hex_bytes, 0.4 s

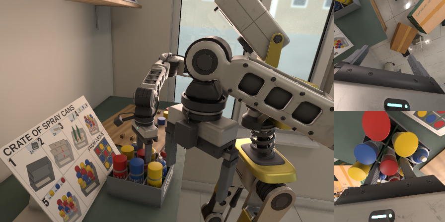R -56 438 657, 0 100 0, -49 0 87, 56. L 64 258 327, 0 100 0, 68 0 -73, 110. Base. Camera 566, 2 38 92, 100 -6 0

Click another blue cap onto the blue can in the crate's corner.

651A5F6768008008006DD800800800800800800000800800800
